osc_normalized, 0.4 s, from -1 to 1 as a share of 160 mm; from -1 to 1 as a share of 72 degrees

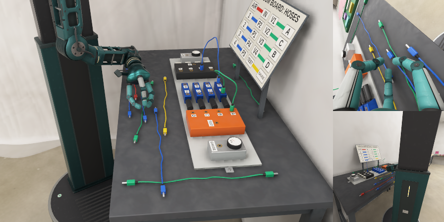R 249 159 48, 70 -16 -69, -67 16 -72, 24, tips 0 -20 152, 17 10 152, -18 10 152. Base. Camera 1133 -269 647, -72 43 -54, 52 86 0

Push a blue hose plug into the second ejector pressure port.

[0.132, -0.061, -0.117, -0.008, 0.003, 0.000, 0.67, 0.000, 0.000, 0.000, 0.000, 0.000, 0.000, 0.000, 0.000, 0.000, 0.000, 0.000, 0.000]
